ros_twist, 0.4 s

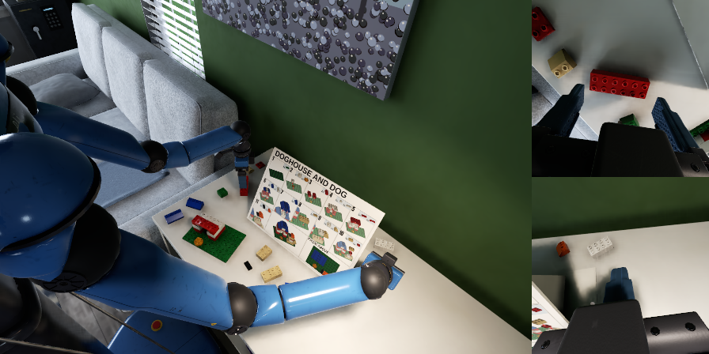R 698 -428 136, 76 9 -64, 11 -99 0, 0. L 631 185 70, 0 0 -100, -64 -77 0, 94. Base. Camera 126 -548 978, 45 53 -72, 76 -65 0

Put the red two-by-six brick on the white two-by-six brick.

right_twist: {linear: {x: 0.001, y: -0.001, z: -0.001}, angular: {x: 0.00, y: 0.00, z: 0.00}}
right_gripper: {position: 0.001}
left_twist: {linear: {x: 0.001, y: 0.005, z: -0.060}, angular: {x: 0.00, y: 0.00, z: 0.02}}
left_gripper: {position: 0.094}
cmd_vel: {linear: {x: 0.000, y: 0.000}, angular: {z: 0.000}}
